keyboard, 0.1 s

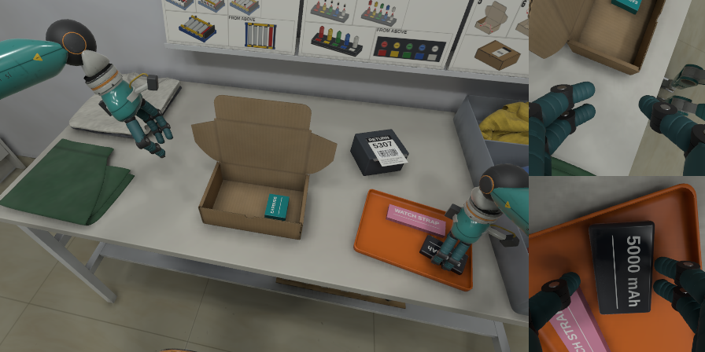R 423 649 334, 1 100 -2, -61 -1 -79, 68, tips 0 -43 145, 12 42 147, -12 42 147. L -227 449 484, 42 90 -8, 11 -14 -98, 40, tips 0 29 146, 12 -28 147, -12 -28 147. Base. Camera 1477, 0 76 65, 100 1 0

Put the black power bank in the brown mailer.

R> a1 f1 s1
